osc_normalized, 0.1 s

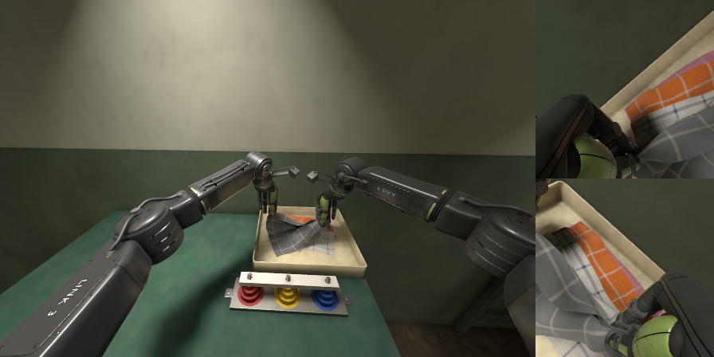R 625 -167 899, -26 6 -96, 96 15 -25, 0, tips 18 42 125, 22 54 127, 7 53 127, -12 47 122, -28 49 110. L 653 6 913, -18 -5 -98, -97 16 17, 0, tips 17 -40 125, 22 -51 126, 6 -48 124, -13 -47 122, -28 -49 109. Base. Camera 116 2 1308, 90 4 -44, 4 -100 0

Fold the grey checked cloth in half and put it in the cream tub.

[0.016, 0.004, 0.005, 0.001, -0.023, 0.003, 1.00, 0.000, 0.000, 0.000, 0.000, 0.000, 0.000, 0.000, 0.000, 0.000, 0.000, 0.000, 0.000, 0.000, 0.000, 0.000, 0.016, 0.005, 0.006, 0.004, -0.017, 0.000, 1.00, 0.000, 0.000, 0.000, 0.000, 0.000, 0.000, 0.000, 0.000, 0.000, 0.000, 0.000, 0.000, 0.000, 0.000, 0.000, 0.000, 0.000, 0.000]
